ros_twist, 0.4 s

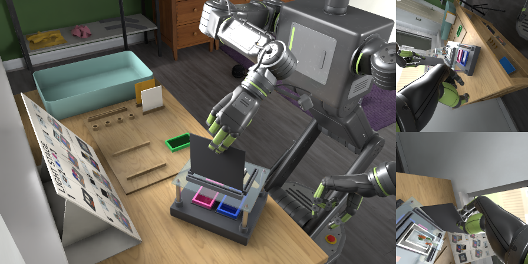R 546 137 1049, 27 -38 -89, 88 47 7, 0, tips 15 40 124, 23 53 126, 6 53 126, -10 43 56, -22 42 51. L 424 363 934, 52 4 -86, -8 100 0, 12, tips 15 -27 124, 15 -66 125, 7 -43 74, -10 -40 66, -21 -39 60. Base. Camera 948 610 1567, -47 -64 -62, -81 59 1

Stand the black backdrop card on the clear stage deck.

right_twist: {linear: {x: 0.003, y: 0.001, z: -0.011}, angular: {x: -0.04, y: 0.01, z: 0.06}}
right_gripper: {position: 0.000}
right_thumb: {thumb_x: 0.000, thumb_y: 0.000, thumb_z: 0.000}
right_index: {index_x: 0.000, index_y: 0.000, index_z: 0.000}
right_middle: {middle_x: 0.000, middle_y: 0.000, middle_z: 0.000}
right_ring: {ring_x: 0.000, ring_y: 0.000, ring_z: 0.000}
right_little: {little_x: 0.000, little_y: 0.000, little_z: 0.000}
left_twist: {linear: {x: 0.000, y: 0.000, z: 0.000}, angular: {x: 0.00, y: 0.00, z: 0.00}}
left_gripper: {position: 0.013}
left_thumb: {thumb_x: 0.000, thumb_y: 0.000, thumb_z: 0.000}
left_index: {index_x: 0.000, index_y: 0.000, index_z: 0.000}
left_middle: {middle_x: 0.000, middle_y: 0.000, middle_z: 0.000}
left_ring: {ring_x: 0.000, ring_y: 0.000, ring_z: 0.000}
left_little: {little_x: 0.000, little_y: 0.000, little_z: 0.000}
cmd_vel: {linear: {x: 0.000, y: 0.000}, angular: {z: 0.000}}
